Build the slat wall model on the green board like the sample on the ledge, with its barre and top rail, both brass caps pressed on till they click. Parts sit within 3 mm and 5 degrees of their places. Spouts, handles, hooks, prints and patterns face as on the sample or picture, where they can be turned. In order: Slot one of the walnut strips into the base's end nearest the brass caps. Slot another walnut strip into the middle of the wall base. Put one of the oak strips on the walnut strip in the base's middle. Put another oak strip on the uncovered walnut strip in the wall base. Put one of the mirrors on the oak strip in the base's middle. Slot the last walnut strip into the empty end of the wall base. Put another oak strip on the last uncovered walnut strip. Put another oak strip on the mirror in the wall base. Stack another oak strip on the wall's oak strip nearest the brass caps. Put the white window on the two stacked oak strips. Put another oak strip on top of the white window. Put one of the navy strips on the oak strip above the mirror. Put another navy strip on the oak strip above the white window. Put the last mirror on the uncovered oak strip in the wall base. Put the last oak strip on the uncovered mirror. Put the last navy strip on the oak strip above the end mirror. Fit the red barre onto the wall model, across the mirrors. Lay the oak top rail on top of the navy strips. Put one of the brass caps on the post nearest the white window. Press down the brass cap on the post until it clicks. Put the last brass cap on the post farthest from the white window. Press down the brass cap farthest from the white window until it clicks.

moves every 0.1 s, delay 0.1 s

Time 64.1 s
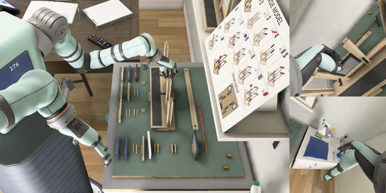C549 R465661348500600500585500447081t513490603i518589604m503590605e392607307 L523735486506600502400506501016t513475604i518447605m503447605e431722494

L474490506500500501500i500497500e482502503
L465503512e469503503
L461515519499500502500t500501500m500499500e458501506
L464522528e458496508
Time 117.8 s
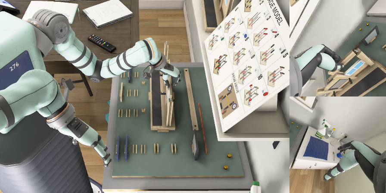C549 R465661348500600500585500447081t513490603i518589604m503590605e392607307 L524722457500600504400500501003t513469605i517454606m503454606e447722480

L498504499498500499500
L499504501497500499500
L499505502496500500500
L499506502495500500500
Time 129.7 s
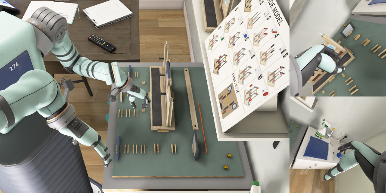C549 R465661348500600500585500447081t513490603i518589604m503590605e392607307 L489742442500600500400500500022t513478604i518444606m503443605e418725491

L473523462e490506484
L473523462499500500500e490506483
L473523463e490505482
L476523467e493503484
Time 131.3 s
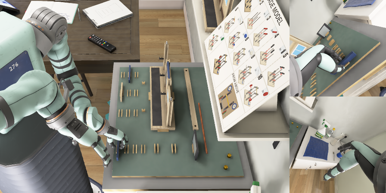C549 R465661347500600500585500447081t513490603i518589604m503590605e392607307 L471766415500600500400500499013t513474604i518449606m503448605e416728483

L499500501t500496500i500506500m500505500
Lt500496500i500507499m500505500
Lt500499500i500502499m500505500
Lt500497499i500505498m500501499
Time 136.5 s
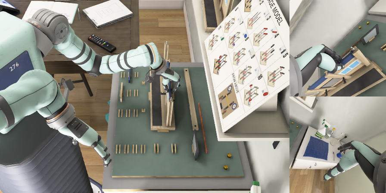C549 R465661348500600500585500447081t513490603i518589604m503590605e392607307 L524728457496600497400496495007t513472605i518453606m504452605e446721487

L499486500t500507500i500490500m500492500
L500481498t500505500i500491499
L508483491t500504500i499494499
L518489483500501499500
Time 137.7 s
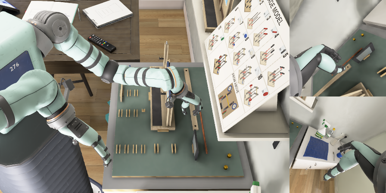C549 R465661348500600500585500447081t513490603i518589604m503590605e392607307 L544737429498600500400498499022t513478605i518444605m504443605e464715469

L511527469
L508524476500501499500
L504515486
L501506495
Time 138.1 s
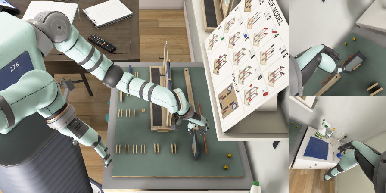C549 R465661347500600500585500447081t513490603i518589604m503590605e392606307 L549748417499600501400499501022t513478605i518444605m504443605e467713462

hold
hold
hold
hold
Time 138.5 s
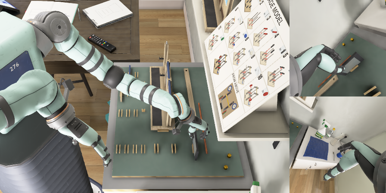C549 R465661348500600500585500447081t513490603i518589604m503590605e392606307 L549749416500600500400500501022t513478605i518444605m504443605e467713462

L498505497t500494500i500504500m500505500
L498512496500499499500
L499512497i500504500m500505500
L499508499t500495500i500505500m499505500
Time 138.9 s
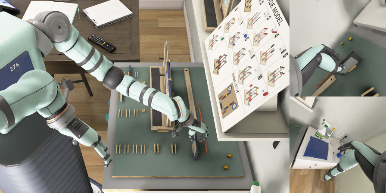C549 R465661348500600500585500447081t513490603i518589604m503590605e392607307 L549754415500600500400500500013t513473605i518447605m504448605e466713461

L498504500t500495500m499505500
Li500505500m500505500
L499498500t500495500i500505500m500506500
Lt500500499i500505500m500501500
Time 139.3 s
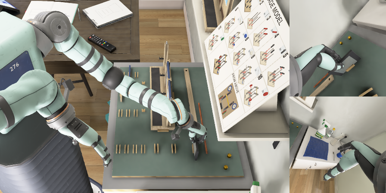C549 R465661348500600500585500447081t513490603i518589604m503590605e392606307 L549755415500600500400500500005t513470605i518452606m503452606e466713461

Lt500496498i500502499m500502498
L499497500t501490496i500504498m500503498
L499491500t501484495i500506497m501504498e503497502
L498483503t501484495i499507497m501505498
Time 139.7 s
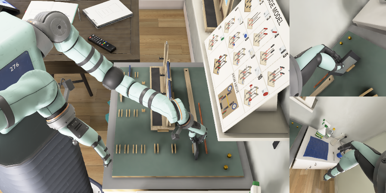C549 R465661348500600500585500447081t513490603i518589604m503590605e392606307 L549754415501600500400501500003t513469604i518453605m503453606e467713462

L494477515t501486495i499508497
L490473528
L488472538499500500500
L486472545
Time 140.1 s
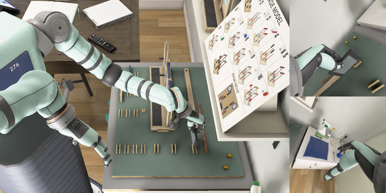C549 R465661347500600500585500447081t513490603i518589604m503590605e392606307 L546743426501600499400501500003t513468604i517452605m504452606e463715470

L487471547499500501500
L488470547499500501500
L489471547
L490471547499499500500e494494531
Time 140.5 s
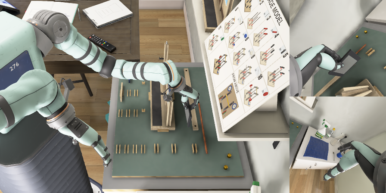C549 R465661348500600500585500447081t513490603i518589604m503590605e392607307 L541732446500600498400500500003t513468604i517452605m504452606e458715483

L490470547e494492531
L489470547499500500500
L488471547
L488472548
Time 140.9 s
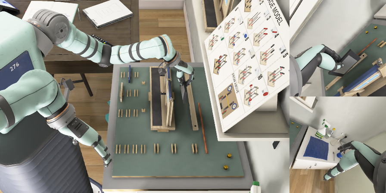C549 R465661348500600500585500447081t513490603i518589604m503590605e392607307 L537719467501600496400501500003t513467604i517452605m504452606e455712496

L488474549499500501500
L487477549
L486479549499500500500
L485481550e486491521
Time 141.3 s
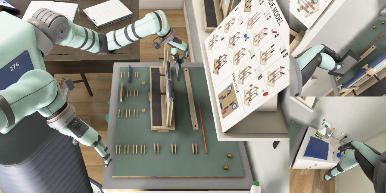C549 R465661348500600500585500447081t513490603i518589604m503590605e392607307 L532710489500600494400500500003t513467604i517452605m504452606e449707509

L484484551e485492518
L484487549499500500500e485492517
L486490544e487493514
L488494536e490495510
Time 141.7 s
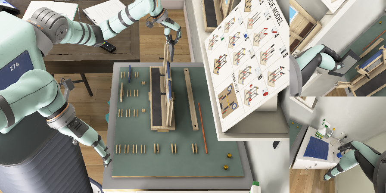C549 R465661348500600500585500447081t513490603i518589604m503590605e392607307 L526705510500600492400500501003t513467604i517452605m504452606e443703516

L492497521
L496499507
L498499501
hold
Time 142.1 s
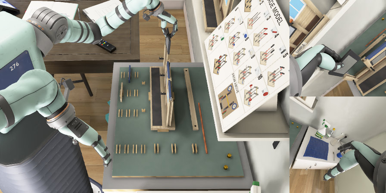C549 R465661348500600500585500447081t513490603i518589604m503590605e392607307 L524704516500600493400500501003t513467604i517452605m504452606e441703517

hold
hold
L498505497501502497500
L497512495501505495500
L497512496
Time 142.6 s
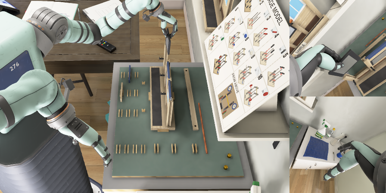C549 R465661348500600500585500447081t513490603i518589604m503590605e392607307 L524707515503600494400503503003t513467604i517452605m504452606e439706515

L498508499
L499505500500500499500
L499504501
L498504500501500500500
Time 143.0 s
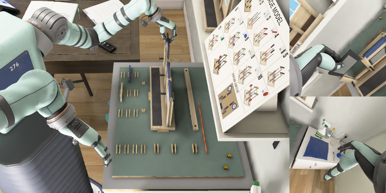C549 R465661348500600500585500447081t513490603i518589604m503590605e392607307 L524711515505600494400505505003t513467604i517452605m504452606e438708513

L498504498503500500500
L498505497505500500500
L499505495505501500500e500506493
L499502497503500500500
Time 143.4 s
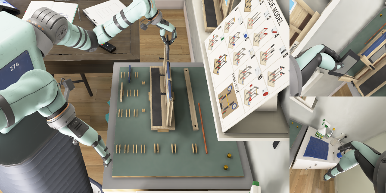C549 R465661348500600500585500447081t513490603i518589604m503590605e392607307 L524714515505600499400505505003t513467604i517452605m504452606e437710511

hold
hold
L498508500t501488496i500509496
L498520500
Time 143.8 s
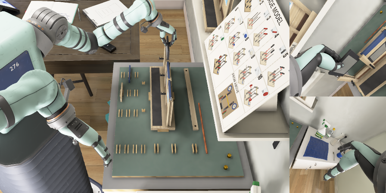C549 R465661348500600500585500447081t513490603i518589604m503590605e392607307 L524715514505600500400505505003t513467604i517452605m504452606e437711510

L499532499
L499540499
L498540499e490515481
L498533500
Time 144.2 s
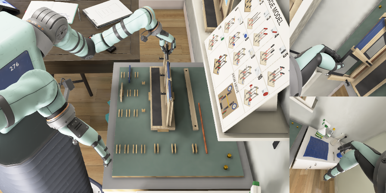C549 R465661348500600500585500447081t513490603i518589604m503590605e392607307 L524731514504600500400504505003t514468605i518453605m504453606e432717504

L499520500
L498508499
L498501499
hold
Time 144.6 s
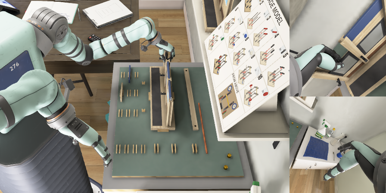C549 R465661348500600500585500447081t513490603i518589604m503590605e392607307 L524739514505600500400505505003t514468605i518452605m504453606e431719501

hold
L499499500t500494498i499504499m500503499
Lt500499500i500501500m500501500
Lt500501500i500499500m500499500
Lt500502500i500498500m500498500
L499497500t500502500i500498500m500497500
L498494500t500503500i500497500m500497500
L498486500t500508500i500492500m500492500
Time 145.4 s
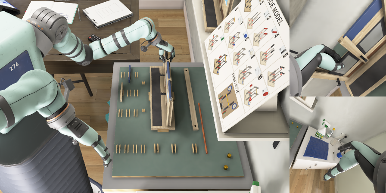C549 R465661348500600500585500447081t513490603i518589604m503590605e392607307 L524739514504600500400504505008t513471605i518450605m504450606e431719502

L496480499i500494500
L486483495t499505500
L473490491m500499500
L462503486500499501500e467510490
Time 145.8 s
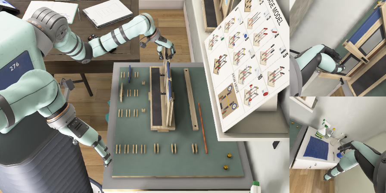C549 R465661348500600500585500447081t513490603i518589604m503590605e392607307 L521733513505600501400505505021t513477605i518444605m504443606e430718504

L456515482e459513481
L454522480500498502500e454512477
L454525479e450505482
L455525479499499502500e445494493
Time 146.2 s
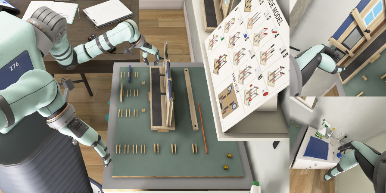C549 R465661348500600500585500447081t513490603i518589604m503590605e392607307 L503739506503600501400503503022t513478605i518443605m504444606e412723497

L456525479499499502500e444485502
L456526480499498501500e446480504
L457526480499498501500e451478503
L461525482e460478502
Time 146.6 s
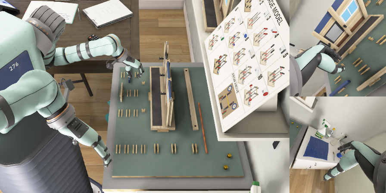C549 R465661348500600500585500447081t513490603i518589604m503590605e392607307 L482752496501600501400501500022t513478605i518443605m504444606e383715496

L469522485499500501500e470480502
L481514491e484487505
L493506497e495493507
L498502500e500497506
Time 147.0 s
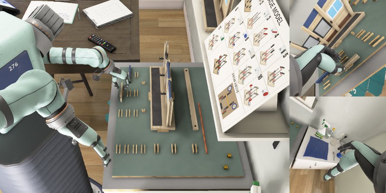C549 R465661348500600500585500447081t513490603i518589604m503590605e392607307 L471760491501600500400501500022t513478605i518443605m504444606e375709497

hold
hold
hold
hold
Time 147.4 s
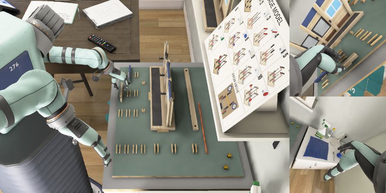C549 R465661348500600500585500447081t513490603i518589604m503590605e392607307 L470761491500600500400500500022t513478605i518443605m504444606e375709498

hold
L501498500
hold
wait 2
L499506500t500493500i500505500m499506500e502498505
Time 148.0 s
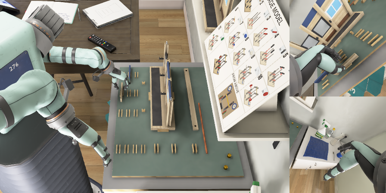C549 R465661348500600500585500447081t513490603i518589604m503590605e392607307 L471760491500600500400500500022t513478605i518443605m504444606e375709498

L500513500e504496510
L500512500i500505500m500506500e504497509
L499508500t500494500i500506500m500507500e503498506
L499504499t500494500i500505500m500506500e501499504
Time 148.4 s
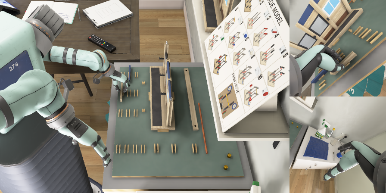C549 R465661348500600500585500447081t513490603i518589604m503590605e392607307 L471765491500600500400500500010t513471605i518448605m503450606e376708501

Lt500494500i500506500m500507499e501499502
L499499500t500499499i499506500m500501499
Lt501494498i499503499m500504498
Lt501488496i499505497m501505497
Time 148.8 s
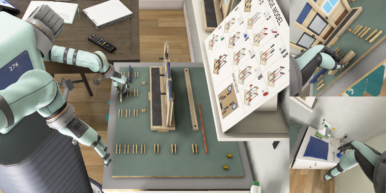C549 R465661348500600500585500447081t513490603i518589604m503590605e392607307 L471766491500600500400500500005t512470605i518453607m503452606e377707502

L499498500t502483494i499508496m501507497
L499491500t502483494i500509496e500496507
L501483501m500507497e502494511
L510474505
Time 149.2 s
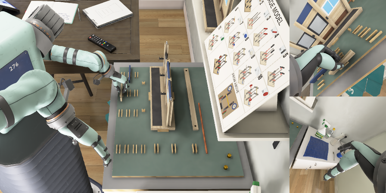C549 R465661348500600500585500447081t513490603i518589604m503590605e392607307 L471764491500600500400500500003t513468605i518453605m504453606e377706504

L520468509
L528465513499500500500
L534463516498500500500
L536463517
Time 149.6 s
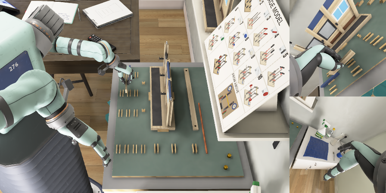C549 R465661348500600500585500447081t513490603i518589604m503590605e392607307 L481750496500600499400500500003t513468605i519453605m503453606e388704515

L536463517499500500500
L536463517498500500500
L536463517
L535462516499500499500
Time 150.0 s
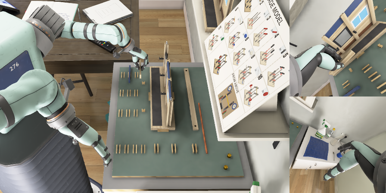C549 R465661348500600500585500447081t513490603i518589604m503590605e392607307 L497735503499600496400499500003t513468605i519453605m503453606e406697527

L535463517499500499500
L535463517499500499500
L534464516499500499500e535481508
L532469515e532485504
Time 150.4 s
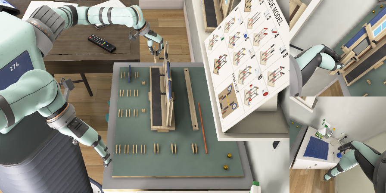C549 R465661348500600500585500447081t513490603i518589604m503590605e392607307 L512721510500600494400500500003t513468605i519453605m503453606e419689532

L527475513499500499500
L516486508
L506494503
L500498501
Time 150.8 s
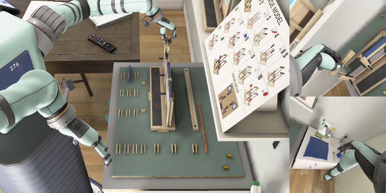C549 R465661348500600500585500447081t513490603i518589604m503590605e392607307 L524711515500600493400500500003t513468605i519453605m503453606e430683533

hold
hold
hold
hold
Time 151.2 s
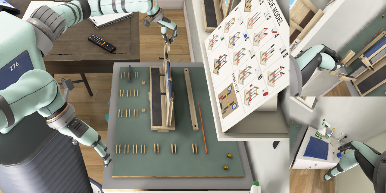C549 R465661348500600500585500447081t513490603i518589604m503590605e392607307 L524711515500600493400500500003t513468605i519453605m503453606e430683533

hold
hold
L497498499
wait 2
L499498500
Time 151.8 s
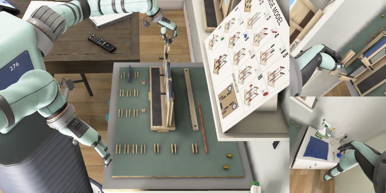C549 R465661348500600500585500447081t513490603i518589604m503590605e392607307 L524711515500600493400500500003t513468605i519453605m503453606e430683533

hold
L499502499501500500500
L498510497502501501500
L498515496
L498517496501501501500
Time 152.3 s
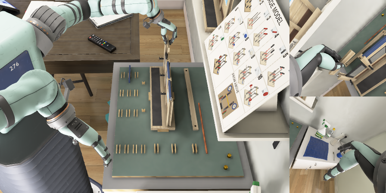C549 R465661348500600500585500447081t513490603i518589604m503590605e392607307 L524715515499600495400499501003t513468605i519453605m503453606e430685533

L499514497501501500500
L499510499501501500500
L498507501
L498504501
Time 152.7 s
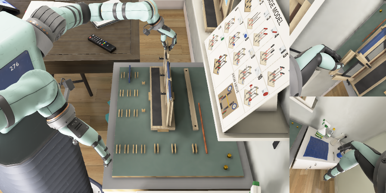C549 R465661348500600500585500447081t513490603i518589604m503590605e392607307 L524721514498600496400499502003t513468605i519453605m503453606e430688531

L498503501501500500500
L499504500502500500500t500484494i498509496
L499505499504500499500
L499506498505500499500
